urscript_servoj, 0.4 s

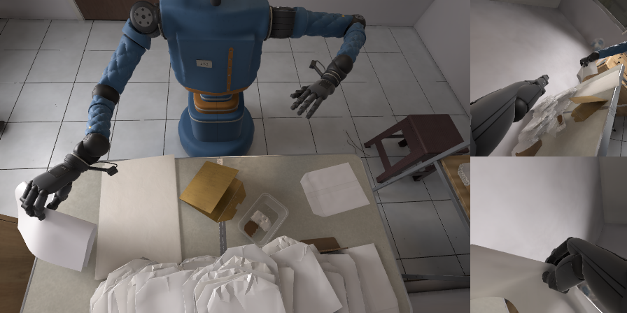R joints 60 37 -25 83 -27 -53 65, 790 -479 935, 70 -44 -57, 45 -34 82, 0, tips 18 43 121, 24 58 124, 6 59 124, -13 55 121. L joints 136 102 -116 135 -70 22 158, 487 280 951, 48 -43 -77, -56 52 -64, 27, tips 57 -103 74, 33 -140 100, 6 -153 101, -22 -144 97. Torso joints 186. Camera 952 -17 1587, -43 9 -90, 7 100 6
servoj([1.0419, 0.6412, -0.4379, 1.4540, -0.4668, -0.9327, 1.1313]) # right
rq_move(255) # right
set_thumb([0.018, 0.043, 0.121]) # right
set_index([0.024, 0.058, 0.124]) # right
set_middle([0.006, 0.059, 0.124]) # right
set_ring([-0.013, 0.055, 0.121]) # right
servoj([2.3654, 1.7776, -2.0254, 2.3516, -1.2139, 0.3864, 2.7542]) # left
rq_move(183) # left
set_thumb([0.057, -0.103, 0.074]) # left
set_index([0.033, -0.140, 0.100]) # left
set_middle([0.006, -0.153, 0.101]) # left
set_ring([-0.022, -0.144, 0.097]) # left
set_torso([0.186])

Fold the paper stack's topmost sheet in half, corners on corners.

servoj([0.9805, 0.6181, -0.3617, 1.2720, -0.8906, -0.5116, 1.5236]) # right
set_thumb([0.018, 0.047, 0.120]) # right
set_index([0.025, 0.054, 0.122]) # right
set_middle([0.006, 0.058, 0.124]) # right
servoj([2.3640, 1.7776, -2.0261, 2.3527, -1.2163, 0.3841, 2.7556]) # left
rq_move(182) # left
set_thumb([0.058, -0.103, 0.074]) # left
set_index([0.033, -0.143, 0.096]) # left
set_middle([0.006, -0.152, 0.101]) # left
set_ring([-0.021, -0.144, 0.097]) # left
